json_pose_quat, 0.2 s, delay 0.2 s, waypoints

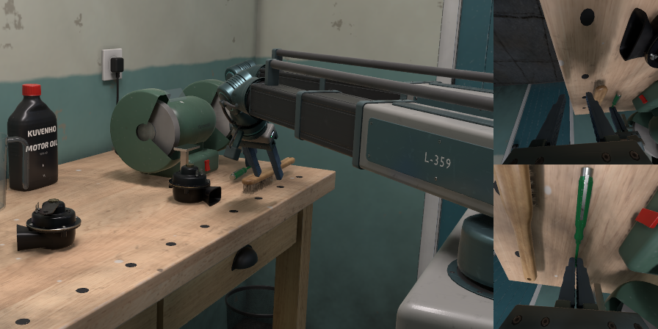R 755 -652 908, 4 -36 -93, 99 11 0, 2. L 607 -425 946, 0 -63 -78, 100 0 0, 40. Camera 13 922 1289, 42 -88 -22, -90 -44 4
{"right": {"position": [0.755, -0.652, 0.908], "rotation": [0.137, 0.655, 0.733, -0.121], "gripper": 0.002}, "left": {"position": [0.607, -0.425, 0.946], "rotation": [0.236, 0.666, 0.667, -0.237], "gripper": 0.040}}

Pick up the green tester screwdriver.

{"right": {"position": [0.755, -0.652, 0.955], "rotation": [0.139, 0.653, 0.734, -0.123], "gripper": 0.000}, "left": {"position": [0.607, -0.425, 0.992], "rotation": [0.235, 0.667, 0.668, -0.234]}}
